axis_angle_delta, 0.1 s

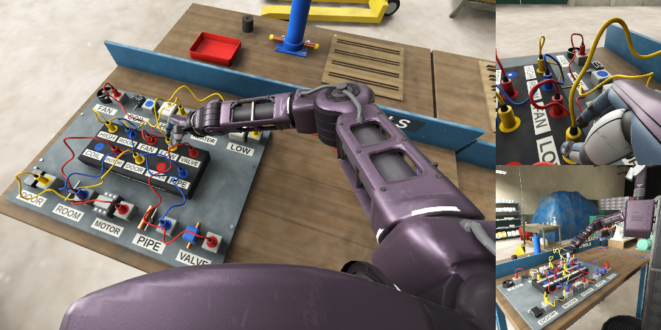R 471 219 83, -30 54 -79, 86 51 2, 4, tips 13 28 104, 13 52 105, 6 37 56, -9 35 49, -18 34 45. Base. Head 0 62. Camera 116 -1 612, 47 0 -88, 0 -100 0

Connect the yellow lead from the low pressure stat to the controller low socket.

position: 0.0 -0.1 -0.3; rotation: 0.79 -0.62 -0.03 0.6; gripper: 0.0; thumb: 0.0 0.6 -0.1; index: 0.0 -0.5 -0.1; middle: 0.0 0.0 0.0; ring: 0.0 0.0 0.0; little: 0.0 0.0 -0.1
base: 0.0 0.0 0.0
head: 0.1 -0.1
